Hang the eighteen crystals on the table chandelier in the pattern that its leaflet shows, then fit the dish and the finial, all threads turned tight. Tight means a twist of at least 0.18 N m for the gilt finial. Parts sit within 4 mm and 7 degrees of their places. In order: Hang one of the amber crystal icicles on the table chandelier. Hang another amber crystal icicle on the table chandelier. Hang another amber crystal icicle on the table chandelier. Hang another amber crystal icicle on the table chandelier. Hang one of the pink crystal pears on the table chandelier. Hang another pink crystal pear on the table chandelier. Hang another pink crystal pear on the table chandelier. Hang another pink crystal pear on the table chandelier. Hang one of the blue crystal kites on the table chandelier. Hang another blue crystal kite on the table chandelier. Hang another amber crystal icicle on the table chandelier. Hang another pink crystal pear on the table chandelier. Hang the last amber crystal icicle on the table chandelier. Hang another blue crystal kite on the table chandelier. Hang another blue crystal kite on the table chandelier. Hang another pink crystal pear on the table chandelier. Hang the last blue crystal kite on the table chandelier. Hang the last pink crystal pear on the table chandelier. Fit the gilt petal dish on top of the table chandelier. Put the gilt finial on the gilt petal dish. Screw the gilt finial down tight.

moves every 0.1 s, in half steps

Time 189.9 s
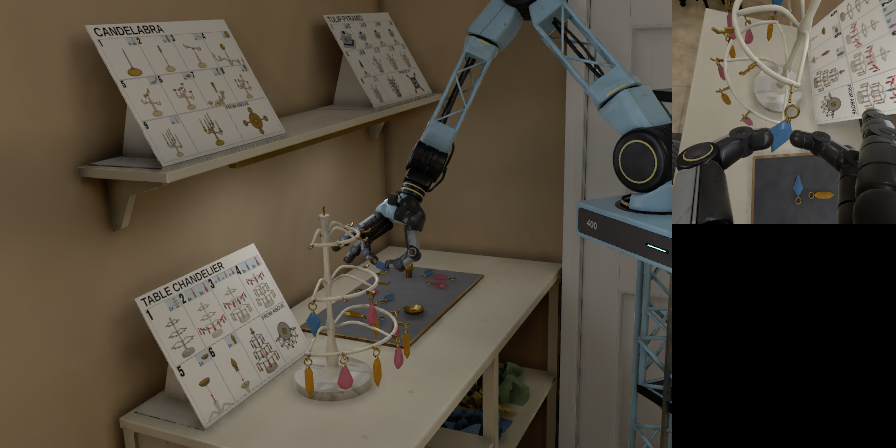C515 R519640679453579460419479554019t500475658i530607671m500517661r470595676e614489719

Rm500496498r500503499
Rt500503499i500498501r500505498
R500500500499498503500i500497502r500506497
R494502496500494504500
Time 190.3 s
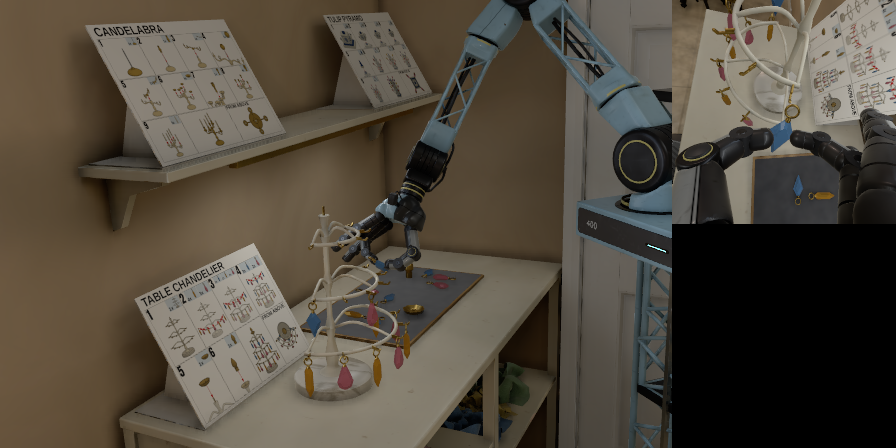C515 R519640679453578460418479554019t500475658i530605672m500517661r470599674e614489719

R490504489501490506500
R489508488500490509500i500500499r500502499e497522524
R492510493498492510500i500501499m500495498e503530537
R493510495497494508500t500504498i500499500m500494497r500499501e508536547
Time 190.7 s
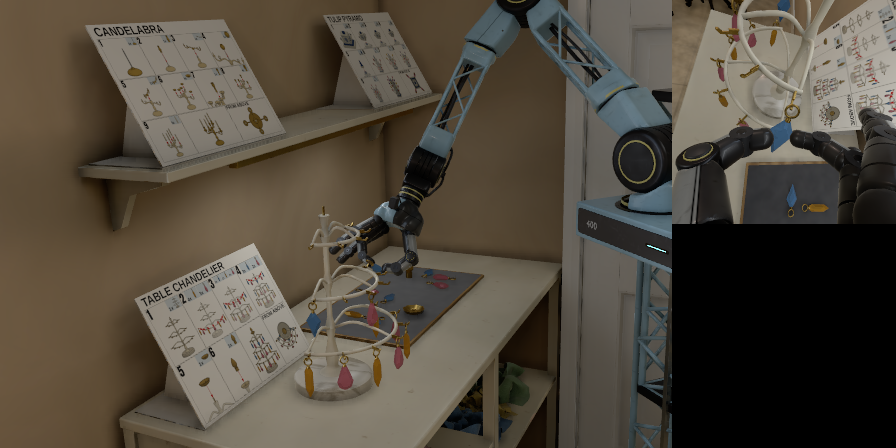C515 R517642677451576456416474548019t500475658i530604672m500517661r470602673e613493724

R492510493495496507500i500495503m500493497r500496502e512542554
R492512493493498508500i500493503m500494497r500494503
R495512496492500506500t500503499i500495502m500495498r500497501
R498512496491502505500i500499500m500496498r500501499
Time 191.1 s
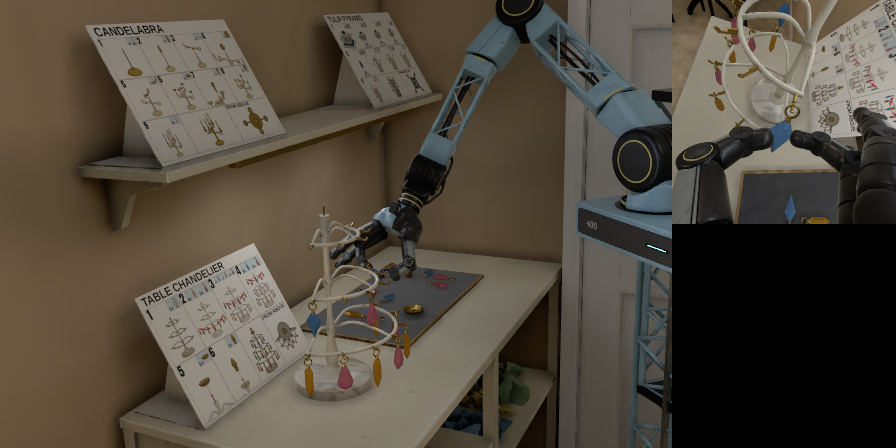C515 R515644676449572453417473548019t500475658i530598675m500517661r470597675e616502735

R496510493493502504500i500502499r500503498
R497508495i500503499r500504498
R498504496498502501500i500503499
R498502496498502501500r500503499
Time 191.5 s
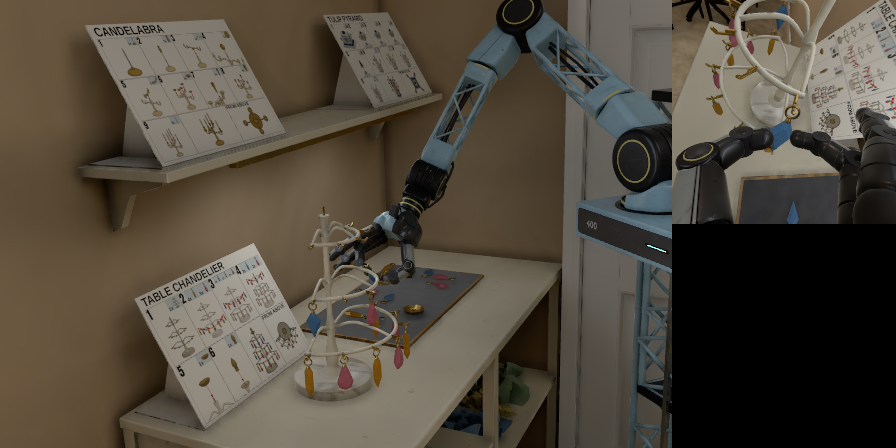C515 R515646675447570451418473550019t500475658i530601673m500518661r470601673e617508741

hold
R501500502
hold
hold
hold
